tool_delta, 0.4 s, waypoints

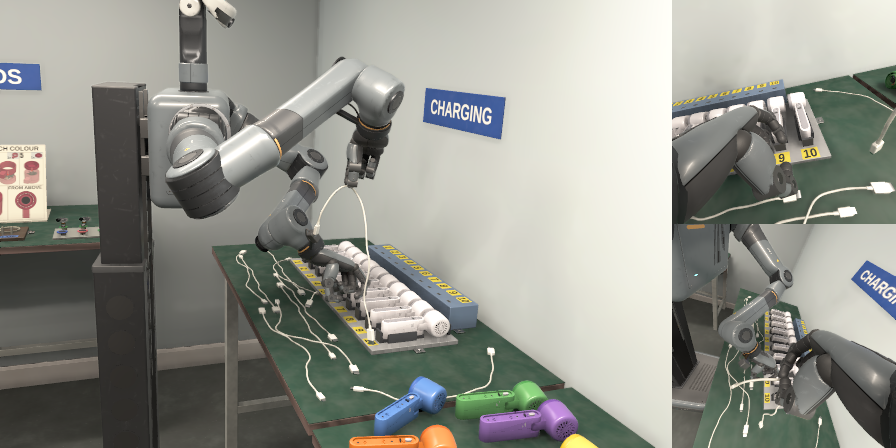R 40 244 1214, -18 98 -2, 11 4 99, 0, tips 17 38 108, 24 50 109, 6 45 63, -14 43 56. L 51 532 1327, 22 91 -35, -84 -1 -54, 15, tips 17 -24 108, 26 -69 109, 6 -44 75, -13 -41 67. Base. Camera 627, 1 25 97, 100 -5 0

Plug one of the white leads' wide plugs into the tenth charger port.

R500500500500500500500t503516491i499485488m500500500r500500500 L511517518500500500499t500501500i500500500m500501500r500500500 B500500500
